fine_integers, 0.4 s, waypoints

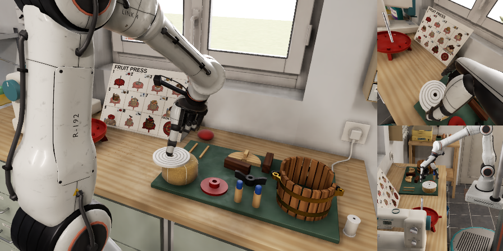R 500 233 146, -25 15 -96, 71 70 -8, 88, tips 21 -8 176, 21 141 178, 9 62 105, -14 57 94, -30 55 84. Base. Camera -47 -375 582, 65 63 -42, 71 -71 3
50035,23313,14638,-11173,-26243,-559,8795,2097,-772,17630,2094,14084,17808,923,6221,10508,-1393,5701,9404,-2986,5531,8429,0,0,0

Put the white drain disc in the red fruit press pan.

49995,23080,13568,-13613,-25264,-2207,9296,2090,-1241,17642,2094,14557,17786,847,6215,10446,-1396,5729,9324,-2943,5524,8428,3,-7,1
